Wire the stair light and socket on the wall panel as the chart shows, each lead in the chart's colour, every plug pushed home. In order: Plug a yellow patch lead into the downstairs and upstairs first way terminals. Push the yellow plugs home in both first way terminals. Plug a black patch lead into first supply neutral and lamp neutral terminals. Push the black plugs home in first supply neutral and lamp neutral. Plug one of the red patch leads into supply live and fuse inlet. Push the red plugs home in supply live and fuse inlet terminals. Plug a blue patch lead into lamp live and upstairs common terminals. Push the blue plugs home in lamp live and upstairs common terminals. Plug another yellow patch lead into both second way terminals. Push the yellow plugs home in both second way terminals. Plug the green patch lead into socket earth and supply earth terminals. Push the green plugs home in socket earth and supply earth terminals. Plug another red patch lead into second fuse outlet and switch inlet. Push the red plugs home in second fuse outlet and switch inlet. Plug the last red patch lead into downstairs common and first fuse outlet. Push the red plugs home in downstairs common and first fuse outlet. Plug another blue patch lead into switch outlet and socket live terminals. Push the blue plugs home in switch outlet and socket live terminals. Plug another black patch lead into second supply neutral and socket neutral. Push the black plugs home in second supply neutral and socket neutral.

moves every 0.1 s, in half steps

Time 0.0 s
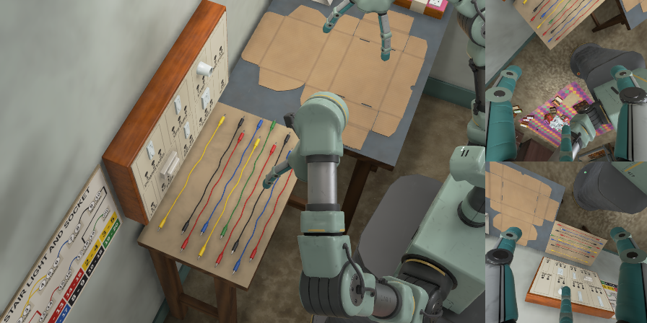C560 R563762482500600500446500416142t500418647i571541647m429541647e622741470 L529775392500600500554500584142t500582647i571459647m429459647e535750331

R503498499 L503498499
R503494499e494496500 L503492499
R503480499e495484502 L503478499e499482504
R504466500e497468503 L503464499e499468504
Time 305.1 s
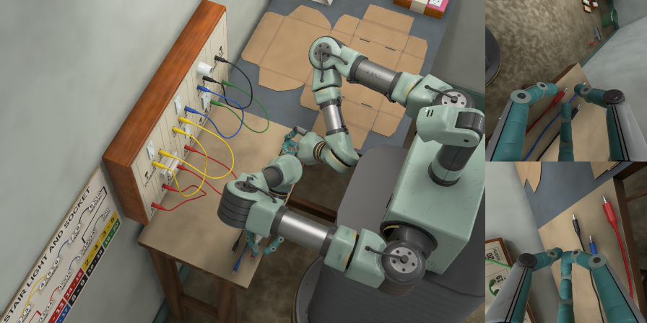C560 R530898491446563556498566424001t500486647i503498641m494504643e556833521 L507904409472571436472430434029t500522646i520488647m481489647e496817400

L493518497521498491500t500499500i499501500m502501499
L491520496523498492500t500494498i492505497m508505496e477532433
L493518497520498493500t500497500i497502500m501501500e482532441
L499512497510498497500t500496498i494503497m506504497
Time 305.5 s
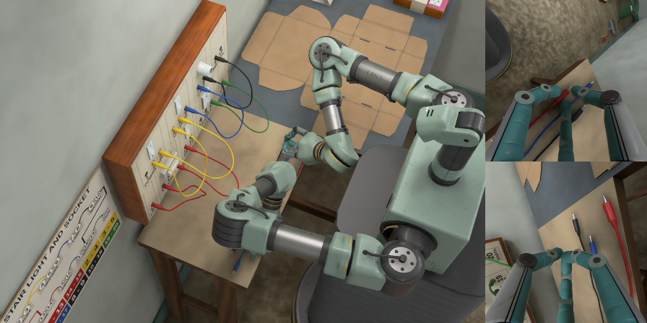C560 R530898490446563556498566425001t500486647i503498641m494504643e556833521 L505908409477580445469440426017t500518645i515492645m486492645e493821389

L505508498497500503500t500501501i501499501m498499501
L508504501482500508500m498499501
L507506503475500509500
L507506503477500510500
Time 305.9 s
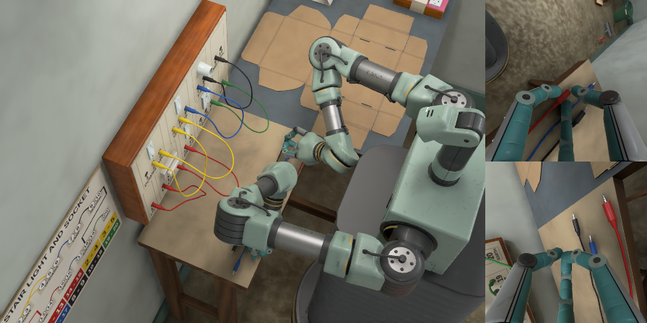C560 R530898490446563556498566425001t500486647i503498641m494504643e556833521 L506909409475575439472434430019t500518646i515492646m485492646e495823395

L504506501482500508500i501499501m499499501
L503504499i502498501m499498501
Lm499497501
Li502496502m499496501
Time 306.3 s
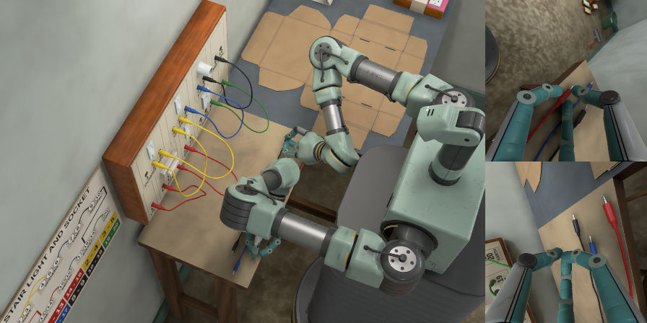C560 R530898491446563556498566425001t500486647i503498641m494504643e556833521 L506910410472569434474428436018t500519646i515494645m485494646e497823402

Li503495502m499495501
Lm499495502
Lt500495500i491503499m508502500
Li485507491m515506492
Li486506491m513506492
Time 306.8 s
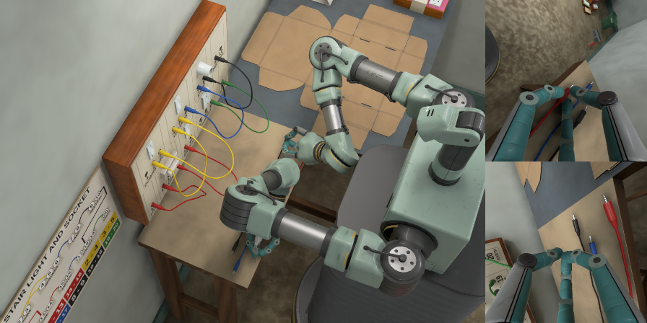C560 R530898491446563556498566424001t500486647i503498641m494504643e556833521 L506910410472569434474428436010t500515646i510496645m489495645e497824402

Li489504493m510503493
Li491500496m509500496
hold
Lt500499501
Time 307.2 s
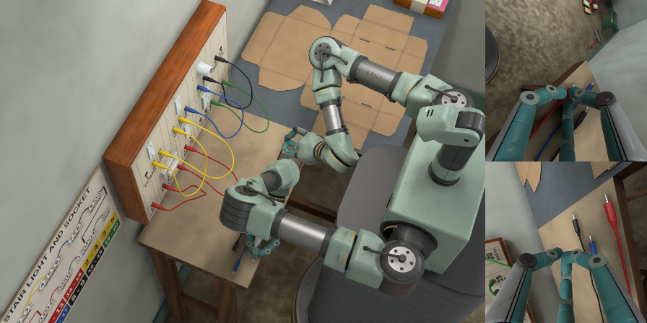C560 R530898490446563556498566425001t500486647i503498641m494504643e556833521 L506910409472569434474428436008t500514646i510498643m489497644e497824401

hold
hold
hold
hold
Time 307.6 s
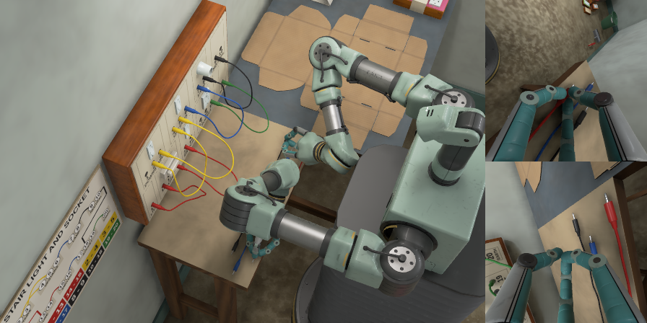C560 R530898490446563556498566425001t500486647i503498641m494504643e556833521 L506910409472569434474428436007t500513647i510497643m489497644e497824401

Rt500493499i515512506m488507503 L503490499
Rt500488500i520515506m483509504 L502484501
Rt500490500i517513505m485508503 L501476503501504503500
L498472506503510503500
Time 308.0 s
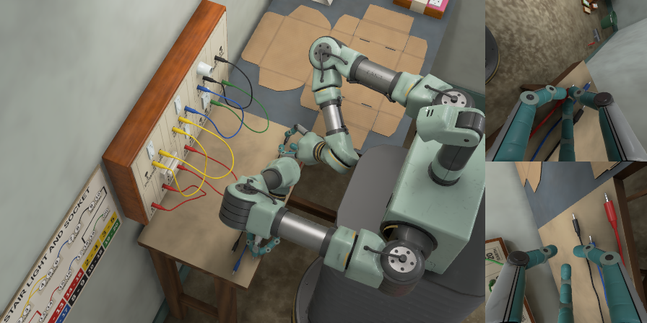C560 R530898490446563556498566425032t500475647i520511646m480512646e556833521 L506908410471569434474428436007t500513647i510497643m489497644e497822402

L491474507507520505500
L484480507510526508500
L479488505512532509500
L474492505513536511500e490504477
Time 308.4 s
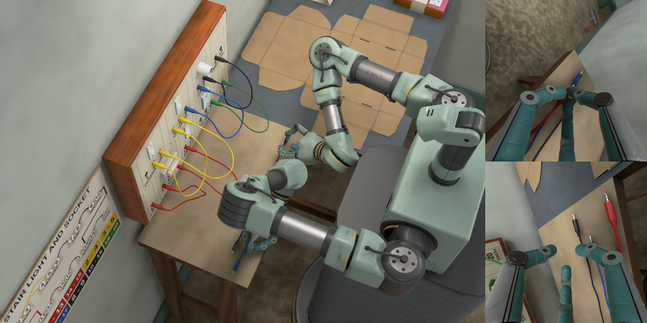C560 R530898490446563556498566425035t500474647i522512647m478513646e556833521 L502905412457571444466430437007t500513647i510497643m489497644e497818401

R503498497500502500500 L476496508513540511500
R505498498499504497500 L479496509513540511500
R510498497500510494500 L482492512513540510500
R516500498500516489500 L486488514515538510500
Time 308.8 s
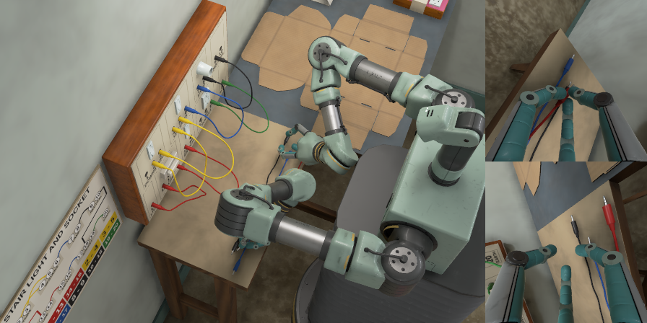C560 R531898491449564558496565424035t500474647i522512647m478513646e555832520 L498904414441572463455433441007t500513647i510497643m489497644e495819397

R522502498500526485500 L487488516515538510500
R528504500499532480500 L489488517515538512500e490516470
R528504500500536478500 L493486519513540511500
R530506501501536477500 L497486518513540511500
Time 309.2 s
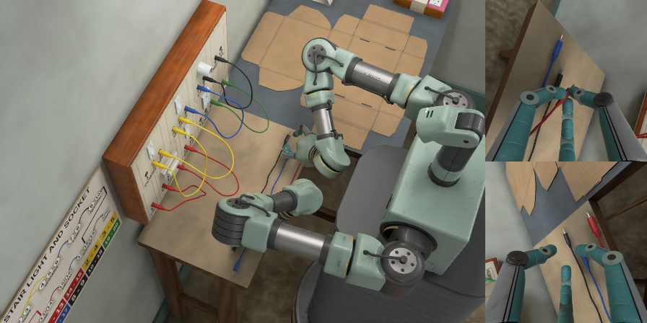C560 R536899491469569566490566426035t500474647i522512647m478513646e550827515 L495902418430570486446434447007t500513647i510497643m489497644e493820392

R530506501501536477500 L502482522513540511500
R532508502501536477500e495502491 L505482521515538512500
R532506502500538478500 L506482522513536510500e490526455
R531506504500538478500 L508484518512532509500e488538444
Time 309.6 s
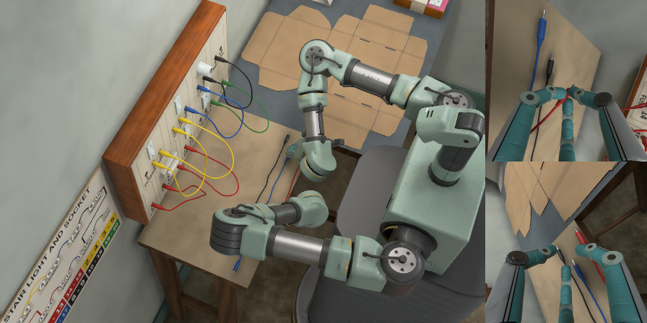C560 R542901492495571570482568429035t500474647i522512647m478513646e548826512 L496899423425565509438435456007t500513647i510497643m489497644e492822387

R529506503500536478500 L506488513508524507500e490536449
R527506502500534478500 L503490508507516505500e494520465
R525506501499530480500
R521506502500524485500
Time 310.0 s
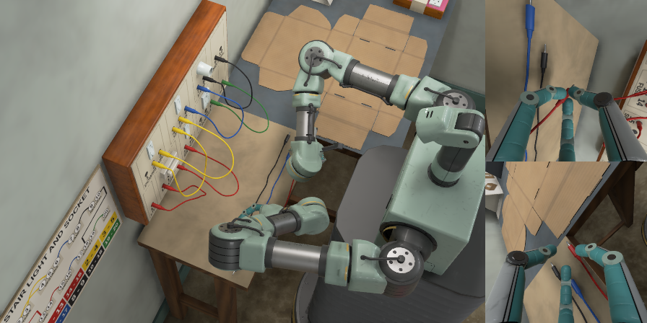C560 R547903492519570568477571433035t500474647i522512647m478513646e548826511 L496898425424563518436435459007t500513647i510497643m489497644e491827380

R514502503499514491500
hold
hold
R503498499500502500500
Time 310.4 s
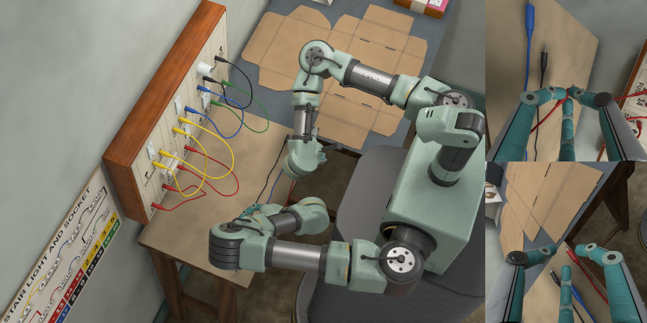C560 R549903493524570567476571434035t500474647i522512647m478513646e548826512 L496898425424563518436435459007t500513647i510497643m489497644e491827380

hold
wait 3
R502498501 L504498500
R501498503 L506498500
hold
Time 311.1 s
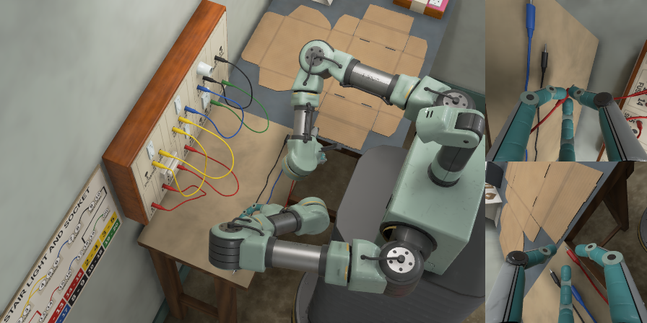C560 R549903493525570567476572434035t500474647i522512647m478513646e548826512 L496898425424563518436435459007t500513647i510497643m489497644e491827380

hold
hold
R502502501497500501500t500505500i496498500m503498500
R500506504492502503500t500506500i495498500m504498500
R500512511485504505500t500506500i495498500m504498500
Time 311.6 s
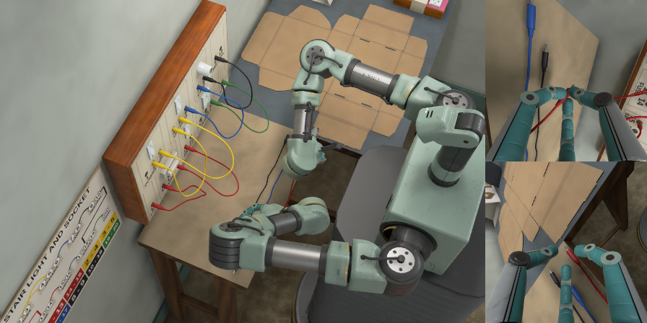C560 R548904493525571566475570433029t500478647i520511647m480512647e549827513 L496898425424563518436435459007t500513647i510497643m489497644e491827380

R497516514480506507500i496498500m504498500
R497518514479506509500t500505498i494496498m506497498
R497518514481506510500t500501500i499499500m502499500
R496512509487504506500
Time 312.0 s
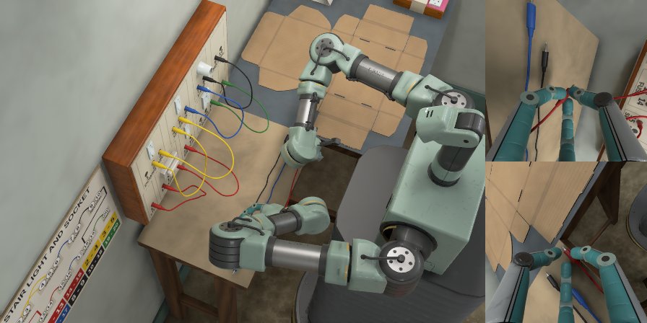C560 R548908496523580556469560426018t500483646i514508646m485509646e557832522 L496898425424563518436435459007t500513647i510497643m489497644e491827380

R495508507
R490504503505502498500t500499500
R488502502513500494500
R489502500520500493500
